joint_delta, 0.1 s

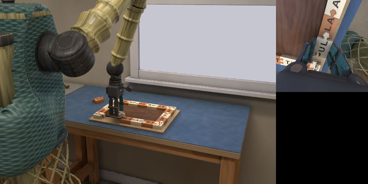R joints 128 16 14 131 -93 -21 5, 522 -190 68, 0 0 -100, -99 10 0, 43. Torso joints 718. Base. Camera -841 -752 678, 90 29 -33, 30 -95 -1

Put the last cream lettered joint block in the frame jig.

R498499500499496500505490 B500500500
